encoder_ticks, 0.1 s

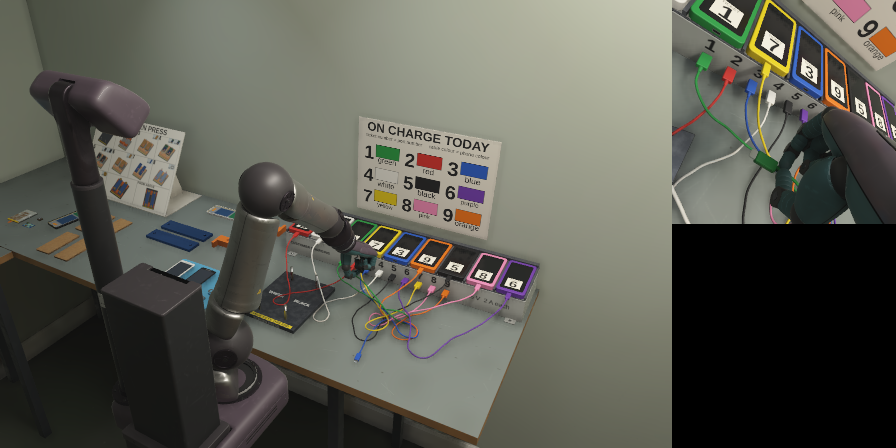R joints 50 17 49 117 -53 26 50, 507 -69 920, -6 -6 -100, 97 -24 -4, 0, tips 17 39 107, 19 52 109, 7 44 65, -10 42 58, -21 41 53. Torso joints 594. Base. Camera -622 -645 1802, 76 43 -49, 49 -87 0
2617,2245,2603,3374,1443,2341,2611,0,17,39,107,19,52,109,7,44,65,-10,42,58,-21,41,53,594,0,0,2048

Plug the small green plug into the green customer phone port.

2415,2279,2506,3310,1348,2516,2925,0,21,59,93,23,33,94,7,44,65,-10,42,58,-21,41,52,593,0,0,2048
